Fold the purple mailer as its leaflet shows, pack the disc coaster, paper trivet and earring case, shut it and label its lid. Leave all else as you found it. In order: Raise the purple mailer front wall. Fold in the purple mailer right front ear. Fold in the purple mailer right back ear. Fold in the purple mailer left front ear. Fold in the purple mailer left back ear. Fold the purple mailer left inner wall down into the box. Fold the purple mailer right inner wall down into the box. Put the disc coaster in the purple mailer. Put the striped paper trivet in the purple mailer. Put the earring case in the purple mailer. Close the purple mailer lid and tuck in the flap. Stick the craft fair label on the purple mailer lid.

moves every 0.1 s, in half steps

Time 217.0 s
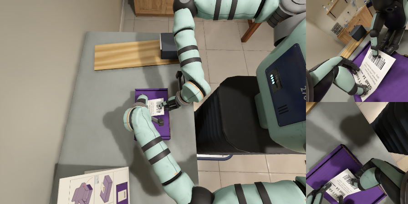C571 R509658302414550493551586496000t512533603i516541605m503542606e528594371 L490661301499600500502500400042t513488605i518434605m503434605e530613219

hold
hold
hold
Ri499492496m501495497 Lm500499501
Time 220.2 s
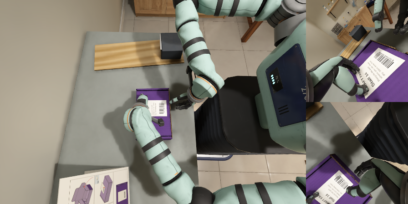C571 R522651301423563493563577496040t513513604i518566605m503566605e527588371 L490661301499600501502501400042t512488604i518434605m503433605e530613219

hold
R500498500 Li500499500
R499498498 Lt500500501
L502510499
hold
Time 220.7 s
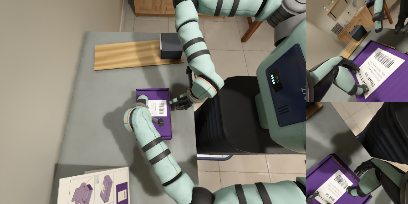C571 R522651301422563493563577496040t513513604i518566605m503566605e527588371 L490661301499600500502500400042t512487604i518433605m503433605e530613219

hold
R479500519495494479500t500494500i500505500m500505500 Lm500498502
R459500539488490458500t500489500i500511500m500511500
R453498548482488454500t500484500i500516500m500515500 Lt500501500
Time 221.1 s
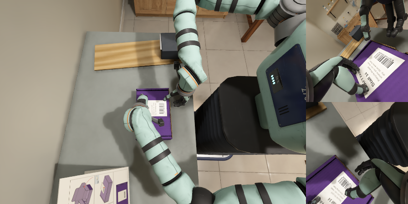C571 R518651305434574487575566495050t512508604i518571605m503571605e530588379 L490661301499600500502500400042t513487605i518433605m503433605e530613219

R450498547482488454500t500487500i500513500m500513500
R450500544484488453500 Lt500501500
R451500541482488454500
R451500541482488454500
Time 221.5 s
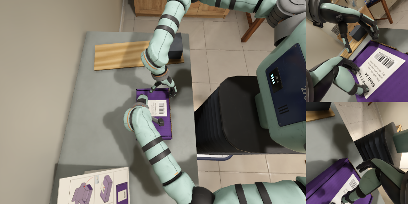C571 R507652316471590469595530497076t512495604i518584605m503584605e534590388 L490661302499600501502501400042t513488604i518433605m503434605e530613219

R454502542485488454500
R457504537486490459500
R465510530488492465500
R480518516494496480500
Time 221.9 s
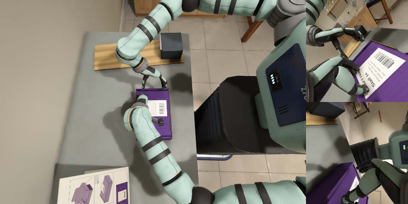C571 R499654323500591458600500502076t512495604i518584605m503584605e531593381 L490661302499600501502501400042t513488605i518433605m503434605e530613219

R493526505
R500530500 Lm500496501
R502528499501500502500
R502516499e503520493
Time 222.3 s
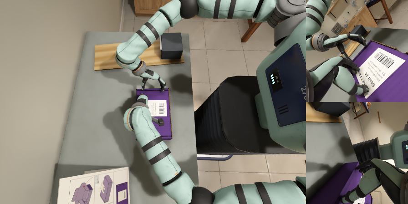C571 R499660324501591458600500502076t512495604i517584605m503584605e531598378 L490661301499600500502500400042t513488604i518433605m503433605e530613219

Lm500496502
hold
Ri501499500
hold
R502504499
R502506499i502499500
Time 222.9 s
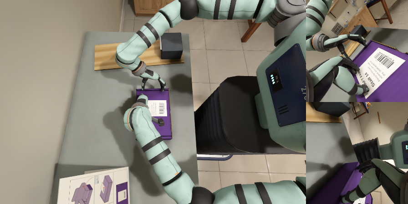C571 R499660324502591458600499502076t512495604i517584605m503584605e531599377 L490661301499600500502500400042t513488604i518433605m503433605e530613219

R502508499
hold
Ri503498501
hold
hold
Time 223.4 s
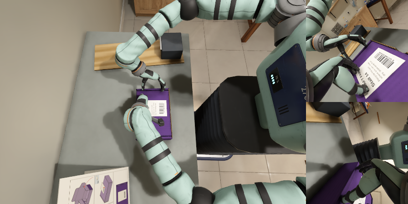C571 R499660324502591458600499502076t512495604i517584605m503584605e531599377 L490661301499600500502501400042t513488604i518433605m503433605e530613219

R502508499i503497501 L499508498
L493506497
Ri504497501 L501504497
L516504499
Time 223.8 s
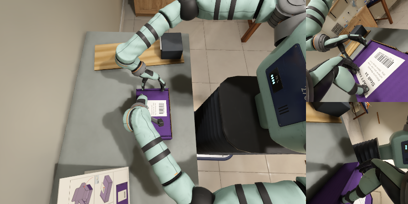C571 R499660324502591458600498502076t512495604i517585605m503584605e531599377 L490660301499600500502501400043t513488605i518433605m503432606e530613219

L529504499
L534504500m500498501
Rt501499500i504495501 L534504500
Ri505495501 L536504499
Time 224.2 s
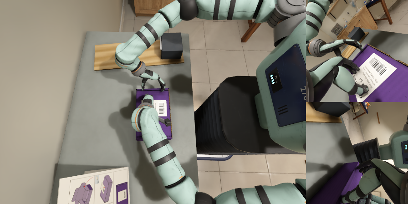C571 R499660324502591458600498502077t512495604i517585605m503584605e531599377 L496661301499600501502501400044t513489605i518433605m503431606e531614216

L536504499t500499500m501500500
L534504500
L534504500
Ri504495502 L533502502m501500500
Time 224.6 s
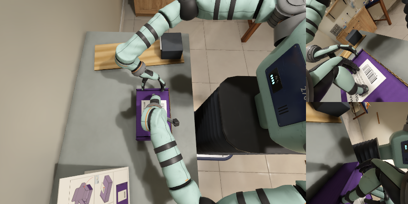C571 R499660324503591458600498502077t513495604i518585605m503584605e531599377 L503661301499600500502500400043t513488605i518433605m503432605e533615213

Ri504494502 L533502502m501500501
L534504500m501501501
L537502501
L534502500m501500500
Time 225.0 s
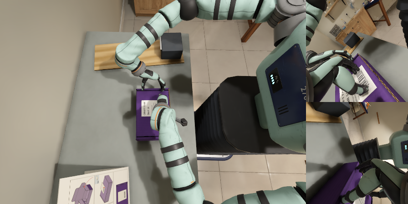C571 R499660324503591458600498502077t513495604i518584605m503584605e531599377 L511661302499600500502500400042t513488605i518433605m504434606e534616210

Ri504494501 L527504501t500495500i500506500m500505500
Lt500489500i500511500m500511500
L504502499t500488500i500512500m500512500
Ri504494501 Lt500488500i500512500m500512500
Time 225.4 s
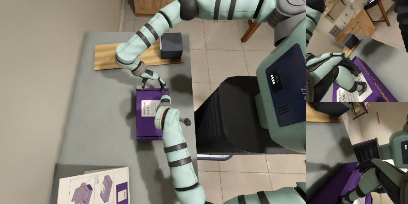C571 R499660324503591458600498502077t513495604i518584605m503584605e531599377 L513661302499600500502500400023t513479605i518444605m504444605e535617210

Lt500495500i500502500m500503500
Ri504493501 Lt501483495i499510497m500505498
L501502502t504467485i499520491m500511495
Ri504493502 Lt505461477i499526487m500515493
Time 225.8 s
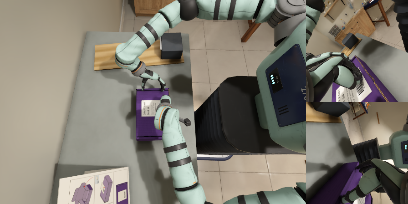C571 R499660324503591458600498502077t513494604i518585605m503584605e531599377 L513662301499600500502500400000t513461600i518456602m504454602e535617210

Lt504474483i499518490m500511495
Rt500501500 Lt505480487i498518490
Ri504492502 Lt501513506i500494503m500494504
R503508501 L500500500t502500502i499502500m501499502
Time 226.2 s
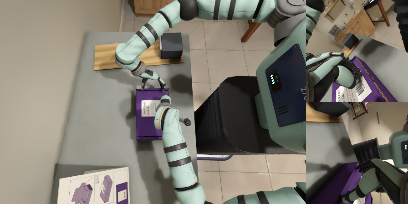C571 R499660324503591458600498502076t513495604i518584605m503584605e531599377 L513662301499600500502500400000t512461600i518454604m503454603e535617210

Lt501512505i500496502m500495503
L500502500
Lm500497502
Lt500505502m500497502
Li500496502m500497502
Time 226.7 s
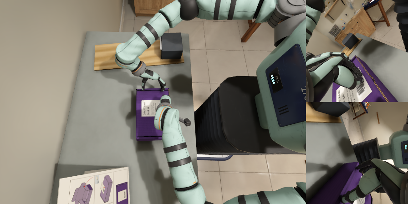C571 R499660324503591458600498502076t513495604i518584606m503584605e531599377 L513662301499600500502500400001t513467603i518454604m503453604e535617210

Ri503492501 Lt500504502m500496502
Lt500505502
Li500496502
Lt500505501i501496501
L502502499t499505501
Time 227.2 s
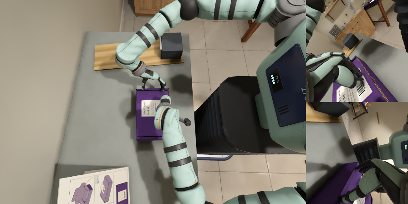C571 R499660324503591458600498502076t513495604i518584605m503584605e531599377 L513661301499600500502500400005t513469605i518452606m504451605e535617210

L494502499t499505501m500497501
L480502499i500497500
L470502499m500498501
R500508500 L468502500t499501500
